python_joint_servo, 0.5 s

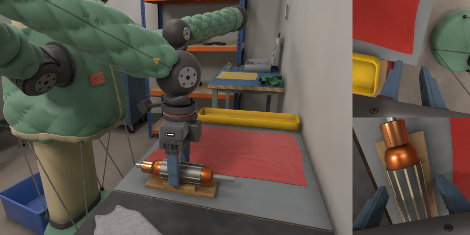R joints -34 130 24 124 110 -60 42, 624 -343 35, 0 0 -100, -12 99 0, 72. L joints 108 30 -93 134 104 -84 18, 472 -15 97, 0 0 -100, -99 -10 0, 26. Torso joints 459. Base. Camera 824 -785 332, -40 85 -34, 91 42 -2
right.servo_j([-0.591, 2.273, 0.425, 2.164, 1.923, -1.041, 0.731])
right.gripper.move(0.072)
left.servo_j([1.879, 0.523, -1.626, 2.334, 1.824, -1.459, 0.322])
left.gripper.move(0.026)
torso.move(0.459)
base.move(0.000, 0.000, 0.000)

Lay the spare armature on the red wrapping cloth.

right.servo_j([-0.592, 2.273, 0.427, 2.160, 1.927, -1.043, 0.727])
right.gripper.move(0.032)
